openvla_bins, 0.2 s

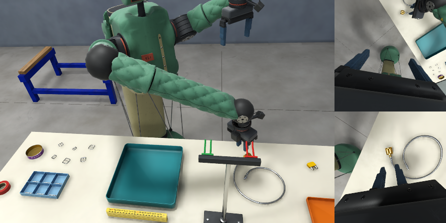R 308 140 1072, 22 68 70, 59 47 -65, 26. L 264 -287 1015, 9 77 63, -86 38 -34, 110. Camera 930, -9 -77 -63

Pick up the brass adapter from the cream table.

132 137 139 128 128 128 61 128 127 128 128 128 128 255
